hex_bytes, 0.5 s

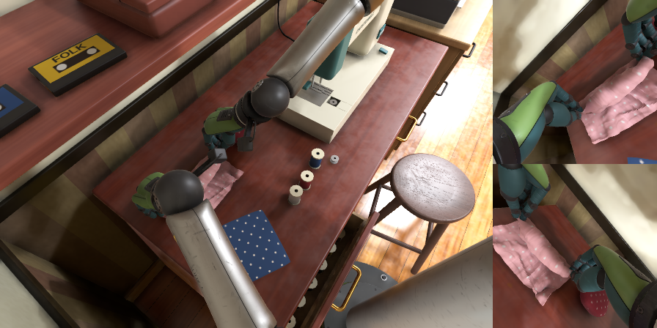R -73 585 432, -4 100 2, -96 -4 29, 0, tips 16 51 120, 22 60 127, 4 49 123, -12 48 122, -28 50 109. L -177 587 284, 0 100 -1, 76 -1 -65, 0, tips 13 -41 125, 22 -50 126, 4 -50 126, -13 -47 122, -28 -49 109. Camera 648, -1 83 55, 100 2 0

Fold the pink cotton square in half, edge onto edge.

8D162B8D286B838868FFF8008008008008008008008008008008008008008008007FA9A48FC7ED813859FFF800800800800800800800800800800800800800800800
